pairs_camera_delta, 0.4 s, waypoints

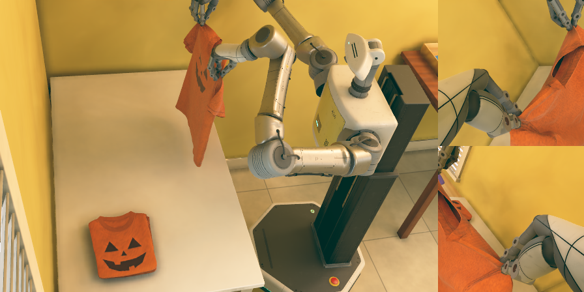R -62 -442 1899, -25 73 64, -75 27 -60, 0, tips 17 42 134, 26 52 135, 8 52 135, -11 52 132. L 0 -233 1713, -27 62 74, 90 44 -4, 0, tips 17 -42 135, 26 -54 136, 4 -51 135, -11 -51 132. Base. Camera 2365, 12 -68 -72

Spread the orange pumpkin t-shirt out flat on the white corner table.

R: position x=+66 y=-2 z=+21 rotation rx=+2.9 ry=+0.3 rz=-4.1 thumb thumb_x=+5 thumb_y=+37 thumb_z=-20 index index_x=-7 index_y=-21 index_z=-11 middle middle_x=-3 middle_y=-12 middle_z=-6 ring ring_x=+0 ring_y=+1 ring_z=+0 | L: position x=+67 y=-2 z=+20 rotation rx=-2.4 ry=+6.6 rz=+1.4 thumb thumb_x=+5 thumb_y=-39 thumb_z=-21 index index_x=-7 index_y=+23 index_z=-12 middle middle_x=+1 middle_y=+11 middle_z=-6 ring ring_x=+0 ring_y=-1 ring_z=+0 | base forward=+0 left=+0 turn_left=+0.0
